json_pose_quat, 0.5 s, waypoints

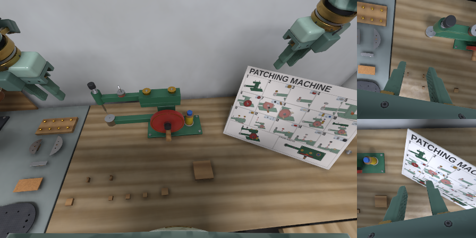R 521 -301 359, 26 6 -96, 30 -95 2, 34. L 427 336 322, 21 -1 -98, 0 -100 0, 37. Base. Head 0 52. Camera 128 0 604, 61 0 -79, 0 -100 0
{"right": {"position": [0.521, -0.301, 0.359], "rotation": [0.010, -0.979, -0.153, -0.132], "gripper": 0.034}, "left": {"position": [0.427, 0.336, 0.322], "rotation": [0.003, 0.995, -0.001, 0.104], "gripper": 0.037}, "base": [0.000, 0.000, 0.000], "head": [0.000, 0.909]}

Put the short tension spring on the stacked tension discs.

{"right": {"position": [0.509, -0.497, 0.367], "rotation": [-0.017, -0.987, -0.041, -0.157]}, "left": {"position": [0.428, 0.336, 0.322], "rotation": [0.001, 0.995, -0.001, 0.104]}}
